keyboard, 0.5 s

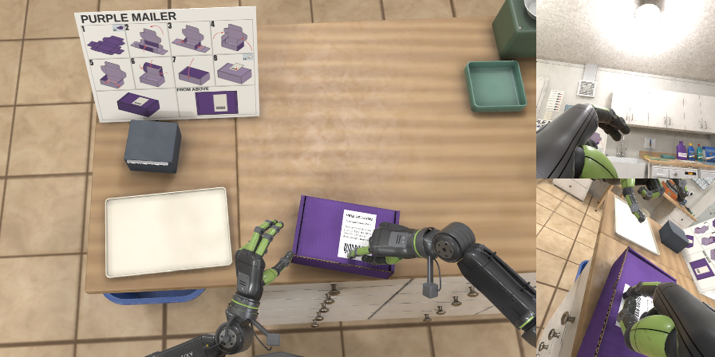R 255 1309 325, -5 100 0, -95 -5 29, 0, tips 33 78 94, 30 108 122, 5 40 64, -10 38 59, -22 37 55. L 34 1208 336, 63 23 74, 33 79 -52, 73, tips 15 -3 125, 24 -91 126, 6 -90 126, -10 -40 66, -22 -39 60. Base. Camera 2286, 0 93 37, 100 0 0

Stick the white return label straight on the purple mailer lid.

R> a5 r1 w44 index -2 2 0
